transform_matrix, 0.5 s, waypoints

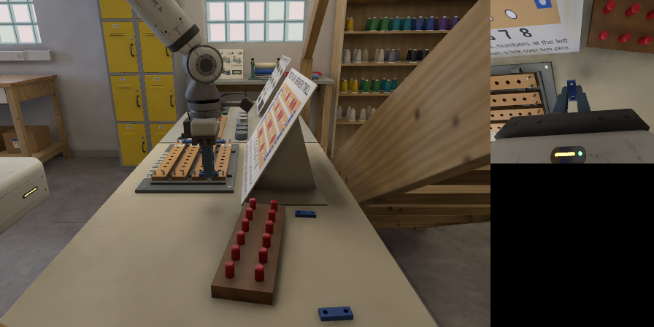R 543 164 81, 1 0 -100, 2 -100 0, 15. Camera 636 -512 348, -2 94 -35, 100 2 -1
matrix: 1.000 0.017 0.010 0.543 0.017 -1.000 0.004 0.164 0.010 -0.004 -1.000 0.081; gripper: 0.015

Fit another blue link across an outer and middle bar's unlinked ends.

matrix: 1.000 -0.024 0.005 0.450 -0.024 -1.000 0.009 0.243 0.005 -0.009 -1.000 0.080; gripper: 0.000
